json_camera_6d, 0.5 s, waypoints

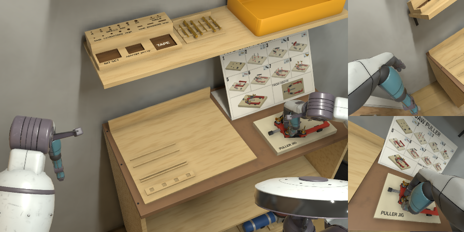R 443 47 1510, 1 71 71, -12 -70 70, 9, tips 18 37 153, 24 78 155, 9 54 93. L -340 114 1119, 2 70 72, 40 65 -64, 119, tips 22 14 152, 30 -130 154, 6 -130 154. Base. Camera 1195, -2 -69 -72
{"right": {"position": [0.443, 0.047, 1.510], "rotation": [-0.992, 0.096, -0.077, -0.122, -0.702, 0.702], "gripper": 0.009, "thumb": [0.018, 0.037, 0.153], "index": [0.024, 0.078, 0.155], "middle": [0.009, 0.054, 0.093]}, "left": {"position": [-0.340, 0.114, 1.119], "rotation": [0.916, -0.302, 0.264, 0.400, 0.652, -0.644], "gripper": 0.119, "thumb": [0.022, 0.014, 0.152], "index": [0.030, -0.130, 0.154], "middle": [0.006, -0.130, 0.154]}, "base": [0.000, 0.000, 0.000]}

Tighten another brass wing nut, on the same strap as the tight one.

{"right": {"position": [0.443, 0.045, 1.511], "rotation": [-0.986, -0.103, 0.134, 0.167, -0.713, 0.681], "gripper": 0.000, "thumb": [0.029, 0.043, 0.152], "index": [0.023, 0.076, 0.154], "middle": [0.008, 0.054, 0.092]}, "left": {"position": [-0.340, 0.114, 1.119], "rotation": [0.916, -0.302, 0.263, 0.400, 0.653, -0.643], "gripper": 0.119, "thumb": [0.022, 0.014, 0.152], "index": [0.030, -0.130, 0.154], "middle": [0.006, -0.130, 0.154]}, "base": [0.000, 0.000, 0.000]}
